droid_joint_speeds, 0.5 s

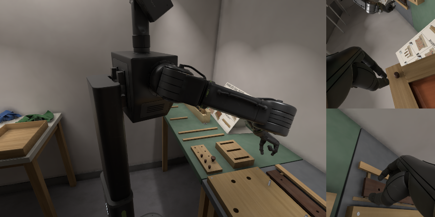R joints 70 40 -100 85 37 -77 99, 570 -278 114, -9 -12 -99, 77 -63 1, 19, tips 13 17 105, 13 61 105, 5 37 62, -9 34 55, -18 33 50. L joints 72 67 -99 70 21 52 -16, 616 355 293, 94 -26 -21, 22 96 -19, 0, tips 13 -31 105, 14 -44 106, 5 -37 62, -8 -34 55, -18 -33 50. Torso joints 925. Base. Camera -198 -630 640, 44 81 -39, 88 -48 0

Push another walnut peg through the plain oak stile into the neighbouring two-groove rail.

[0.00, 0.00, 0.00, 0.00, 0.00, 0.00, 0.00, 0.76, 0.000, 0.000, 0.000, 0.000, 0.000, 0.000, 0.000, 0.000, 0.000, 0.000, 0.000, 0.000, 0.000, 0.000, 0.000, -0.28, -0.27, 0.17, -0.32, 0.31, 0.31, -0.27, 1.00, 0.001, -0.011, -0.005, 0.001, 0.010, -0.004, 0.001, 0.001, -0.004, 0.000, -0.001, -0.005, 0.000, 0.000, -0.003, 0.000, 0.000, 0.000, 0.000]
